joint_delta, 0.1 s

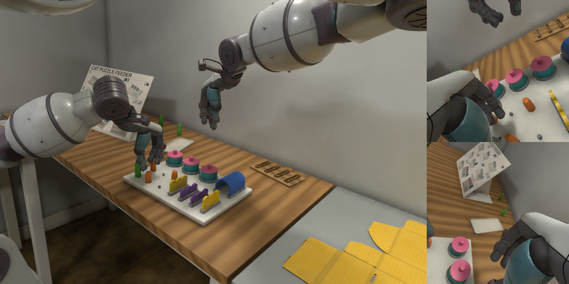R joints 95 59 -108 121 62 -38 24, 562 -141 207, 1 0 -100, 66 75 1, 30, tips 21 33 154, 33 83 155, 9 83 155. L joints 9 15 -48 129 -22 -94 50, 412 -20 84, 6 2 -100, -99 -9 -6, 31, tips 21 -33 153, 34 -85 154, 9 -84 154. Torso joints 561. Base. Camera -222 -571 473, 83 44 -35, 49 -87 8

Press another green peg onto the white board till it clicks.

R499499499499500501500500i500500500m500500500 L537497539502548478469499t500500500i500502500m501501500
